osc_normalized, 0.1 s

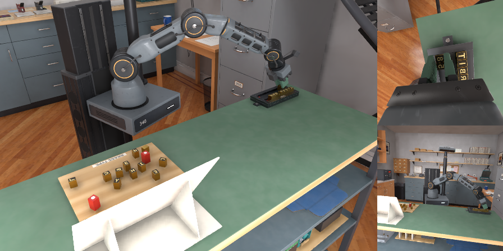R 535 476 908, 14 48 -87, 96 -29 0, 19. Base. Camera 975 -764 1442, -53 67 -51, 79 61 -2

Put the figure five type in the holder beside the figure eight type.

[0.000, 0.000, 0.000, 0.000, 0.000, 0.000, 0.28, 0.000, 0.000, 0.000]
